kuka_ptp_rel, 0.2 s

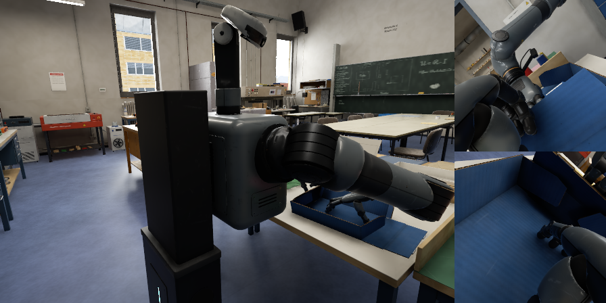R joints 55 39 -59 78 100 -62 -59, 591 -61 799, 0 2 -100, -8 100 2, 96, tips 17 -37 106, 32 130 106, 6 131 107, -20 130 104. L joints 40 52 -38 90 120 -60 -67, 577 100 894, 3 -45 -89, -6 89 -45, 30, tips 13 -7 124, 24 -48 107, 6 -58 109, -13 -52 104. Torso joints 628. Base. Camera -327 -503 1292, 58 79 -22, 80 -59 -2

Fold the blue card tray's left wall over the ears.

L: GRIP(29.7)
L: SET_index({index_x 0.0, index_y -1.1, index_z 2.7})
L: SET_middle({middle_x 0.0, middle_y -2.3, middle_z 3.7})
L: SET_ring({ring_x 0.0, ring_y -1.0, ring_z 2.5})
